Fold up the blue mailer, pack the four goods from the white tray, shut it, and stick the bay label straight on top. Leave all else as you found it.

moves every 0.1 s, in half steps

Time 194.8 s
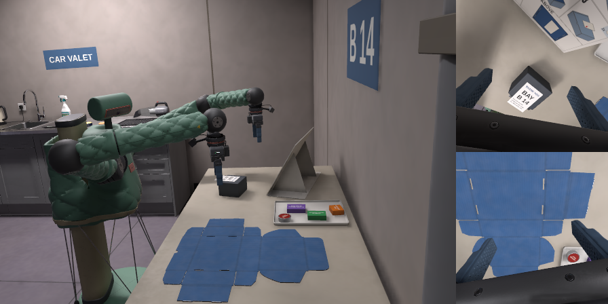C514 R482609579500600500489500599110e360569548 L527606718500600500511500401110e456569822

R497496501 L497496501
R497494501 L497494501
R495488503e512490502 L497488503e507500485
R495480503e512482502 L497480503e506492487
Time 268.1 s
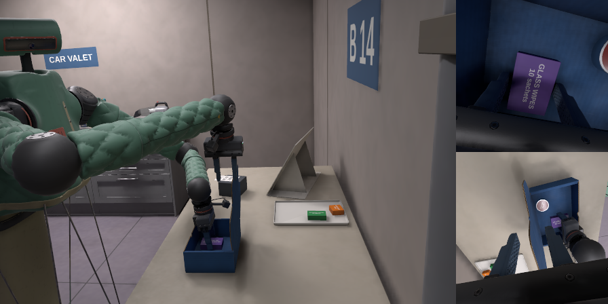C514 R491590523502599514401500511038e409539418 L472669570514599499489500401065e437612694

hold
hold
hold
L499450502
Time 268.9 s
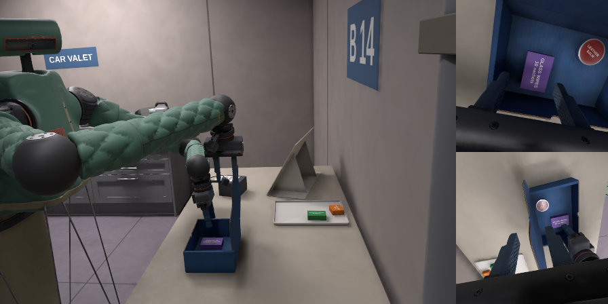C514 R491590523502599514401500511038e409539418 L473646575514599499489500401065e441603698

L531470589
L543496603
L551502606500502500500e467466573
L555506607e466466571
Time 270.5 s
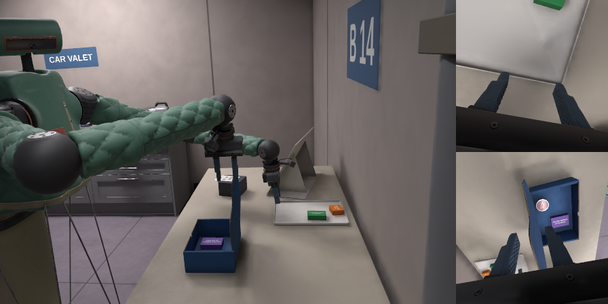C514 R492590523502599514401500511038e409539418 L544650623513599498485500401065e440588712

L613506483e564498397
L611504483e564492391
L611502483501502498500e563490382
L612504481e564488365
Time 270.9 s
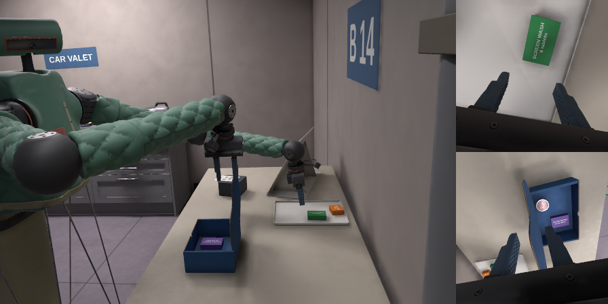C514 R492590523502599514401500511038e409539418 L568652620513599498484500401065e452586693

L604504480
L566500484
hold
hold
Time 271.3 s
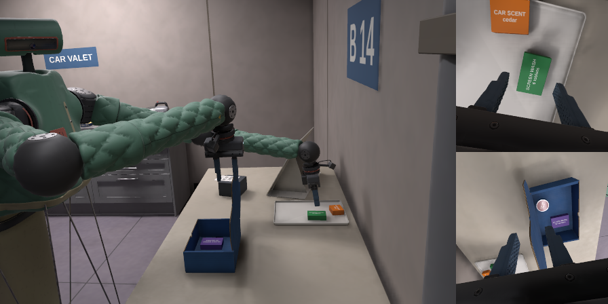C514 R492590523502599514401500511038e409539418 L580653618513599498484500401065e459583678

hold
hold
hold
L499500496
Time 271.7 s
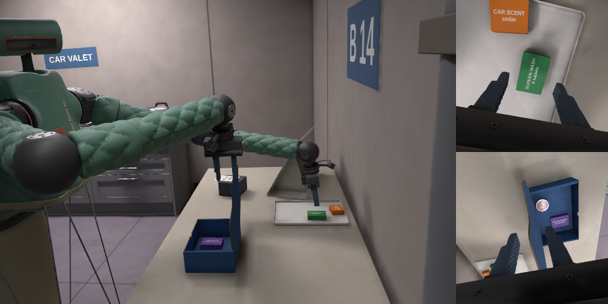C514 R491590523502599514401500511038e409539418 L580653617514599498484500401065e459584677

hold
hold
L496496501
hold
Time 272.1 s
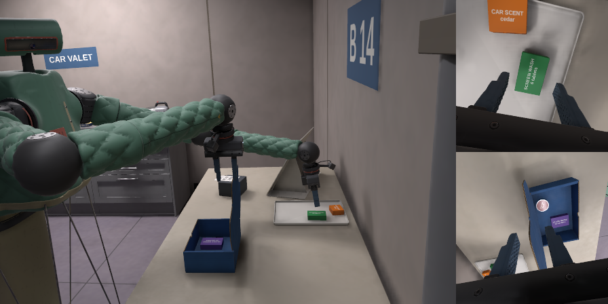C514 R491590523502599514401500511038e409539418 L580653617514599498484500401065e459584677

hold
L498526499
L498558499500500500497
L496574499
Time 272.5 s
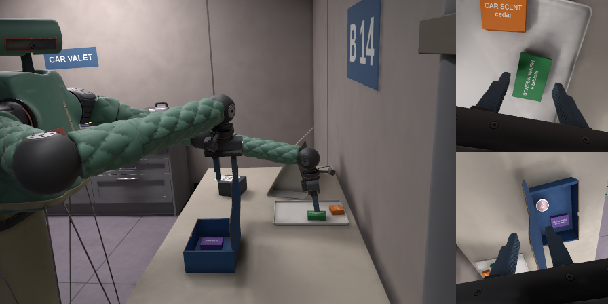C514 R491590523502599514401500511038e409539418 L580659617514599498484500401062e458586675

L497564501
L498536499
L496512501
hold
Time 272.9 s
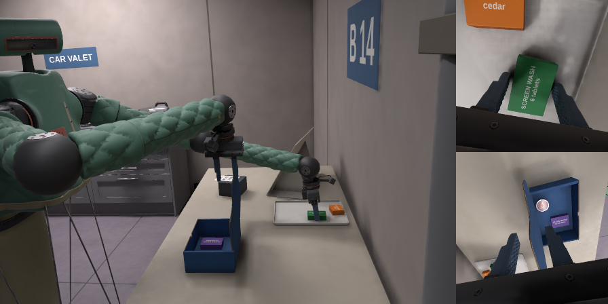C514 R491590523502599514401500511038e409539418 L580669617514599498484500401062e458590672

L497494503500500500497
hold
hold
L497498501500500500497
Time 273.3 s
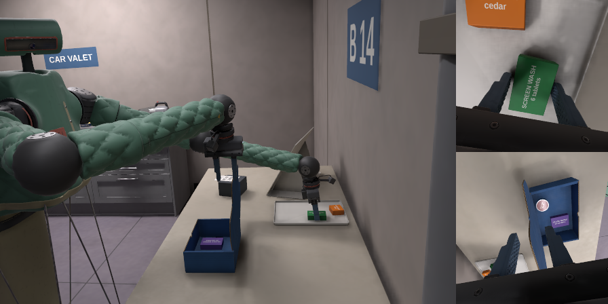C514 R491590523502599514401500511038e409539418 L580669617514599498484500401056e458590671

L497496501
L497496501500500500497
hold
L497496501500500500497
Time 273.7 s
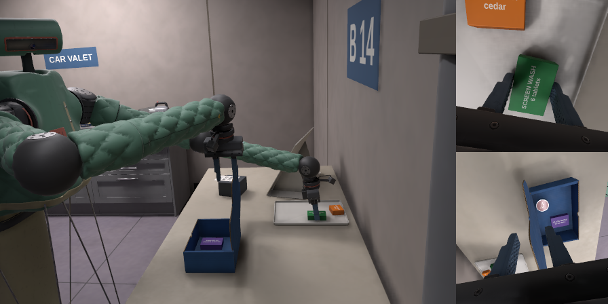C514 R491590523502599514401500511038e409539418 L580669617513599498484500401050e458590671

hold
L497496501498500499497
hold
hold
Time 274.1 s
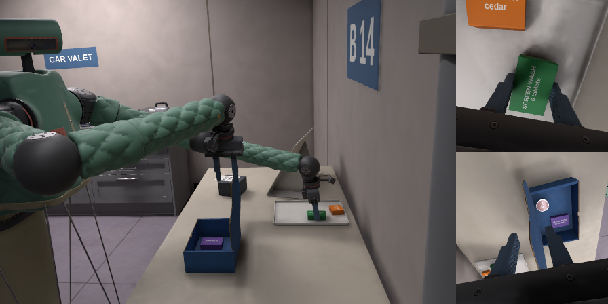C514 R491590523502599514401500511038e409539418 L580669617513599498484500401049e458590672

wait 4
L496494501
hold
hold
L497496501
hold
L497490501
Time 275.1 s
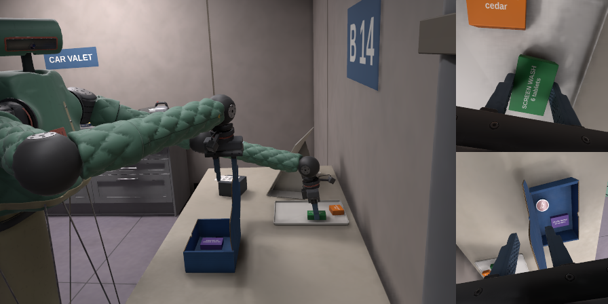C514 R491590523502599514401500511038e409539418 L580668617514599498484500401049e458590672

L496456501e514480484
L489424502
L460426506
L427454511
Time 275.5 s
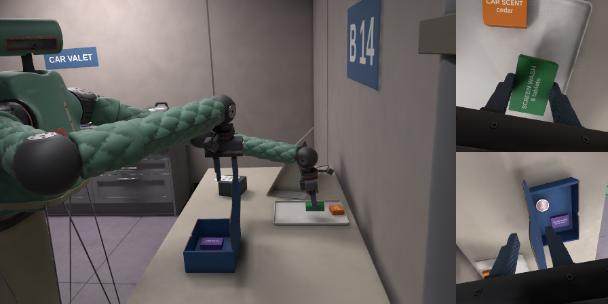C514 R492590523502599514401500511038e409539418 L578659617514599498484500401049e457586680

L402472515500500500500
L388480519e460512581
L384486520500498500500e456508580
L382488519e457508572
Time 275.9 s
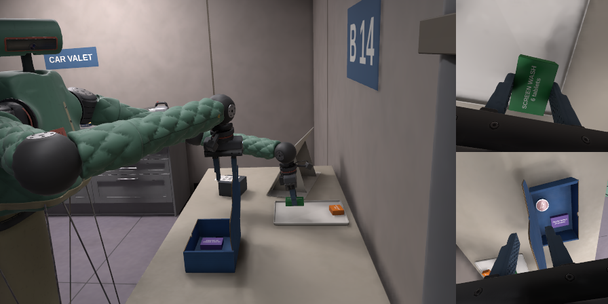C514 R491590523502599514401500511038e409539418 L555653621515599498484500401049e447588701

L379486516e454508569
L380482512e456506561
L382482507e459504554
L380484498499498502500e464504545
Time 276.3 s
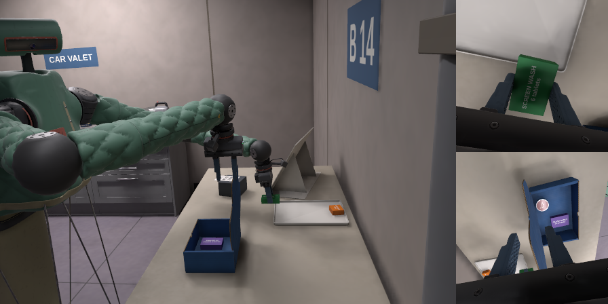C514 R491590523502599514401500511038e409539418 L530650624515599498485500401049e436587718

L380484487e469502536
L382484479
L383484471
L386484464499498502500
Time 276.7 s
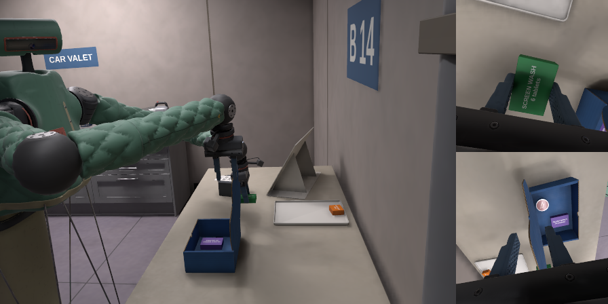C514 R491590523502599514401500511038e409539418 L505646620515599498486500401049e428587727

L398484445
L411486426
L428488406e539526439
L440490395501498503500
